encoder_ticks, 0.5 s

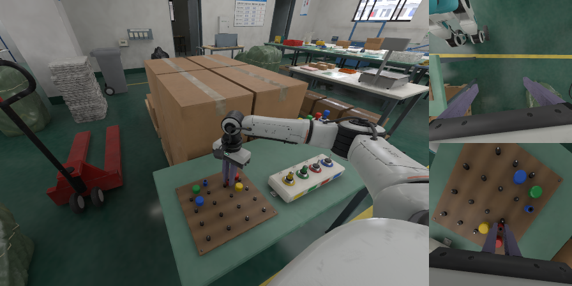R joints 67 60 -74 95 -102 86 -71, 471 -350 22, 0 0 -100, 97 25 0, 17. L joints 141 60 -124 101 -65 97 -144, 417 342 281, 0 0 -100, 0 100 0, 128. Torso joints 352. Base. Camera 141 -50 528, 66 -46 -59, -58 -82 0
2806,2729,1202,3123,891,3026,1239,17,3650,2729,641,3201,1311,3154,408,128,352,0,0,2048

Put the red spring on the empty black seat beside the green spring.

2856,2779,1238,3161,936,3099,1223,11,3650,2728,642,3202,1311,3154,409,128,352,0,0,2048
